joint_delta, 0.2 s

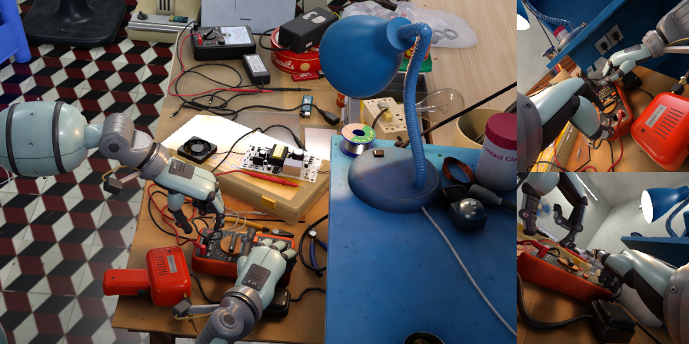R joints 29 13 -50 82 -40 -26 72, 661 20 36, 67 27 -69, 66 22 72, 0, tips 62 92 85, 23 62 118, 6 62 123, -13 57 117. L joints 48 42 -55 93 66 -45 -11, 615 143 72, 18 -14 -97, -64 73 -23, 24, tips 16 -18 124, 15 -69 125, 7 -43 74, -10 -40 66. Torso joints 251. Camera -59 -654 1029, 55 55 -62, 74 -67 6

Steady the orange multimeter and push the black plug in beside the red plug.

R500499500494502501501501t500500500i500500500m500497499r500499500 L510510492487574488390493t499494500i500500500m500500500r500500500
